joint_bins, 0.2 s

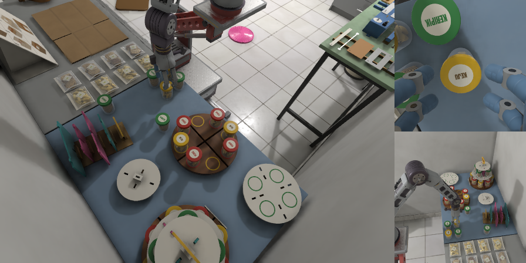R joints 74 40 112 -1 28 -59, 396 -499 886, 0 -1 -100, 97 -24 0, 53, tips 18 -35 146, 18 34 146, -18 34 146, -18 -34 146. Torso joints 471. Base. Camera 914 -846 1543, -33 37 -87, 67 74 7

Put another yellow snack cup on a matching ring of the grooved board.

128 130 128 128 126 128 108 128 128 128 128 128 128 128 128 128 128 128 128 128 128 128 128
